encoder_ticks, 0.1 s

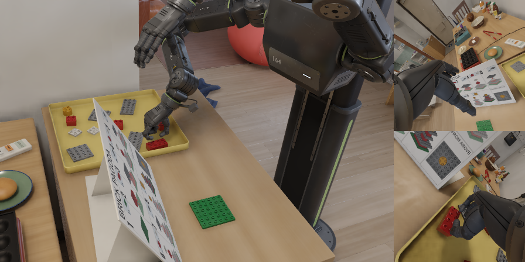R joints 55 58 -86 121 22 -71 84, 462 -208 42, 0 0 -100, 99 -13 0, 11, tips 14 23 90, 15 56 91, 5 36 63, -8 34 56, -18 33 50. L joints 133 2 -115 75 -78 68 -110, 565 -63 413, 0 0 -100, -100 0 0, 81, tips 13 10 103, 18 -89 104, 3 -90 105, -11 -90 102, -24 -88 86. Torso joints 683. Base. Camera 1047 652 828, -53 -61 -58, -79 61 8
2674,2703,1064,3426,2303,1245,3007,11,14,23,90,15,56,91,5,36,63,-8,34,56,-18,33,50,3557,2072,738,2906,1166,2818,792,81,13,10,103,18,-89,104,3,-90,105,-11,-90,102,-24,-88,86,683,0,0,2048

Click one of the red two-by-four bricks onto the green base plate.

2657,2693,1054,3401,2277,1265,3018,11,15,22,90,15,56,91,6,36,62,-8,34,56,-18,33,51,3557,2072,738,2906,1166,2817,792,81,13,10,103,18,-89,104,3,-90,105,-11,-90,102,-24,-88,86,683,0,0,2048
